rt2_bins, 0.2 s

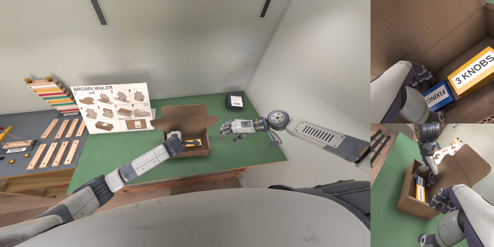R 395 -279 146, 8 24 -97, 32 91 26, 57, tips 15 11 125, 21 82 125, 4 83 125, -13 83 122, -28 85 109. L 456 -19 35, 0 0 -100, -100 7 0, 57, tips 15 -11 124, 21 -83 126, 4 -83 126, -12 -83 121, -28 -91 108. Base. Head -9 54. Camera 122 -11 705, 58 -9 -81, -15 -99 0

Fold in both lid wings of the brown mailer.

0 128 128 128 128 128 128 105 128 128 128 128 128 128 128 128 128 128 128 128 128 128 128 128 128 129 128 128 128 101 128 128 128 128 128 128 128 128 128 128 128 128 128 131 129 128 128 128 128 128
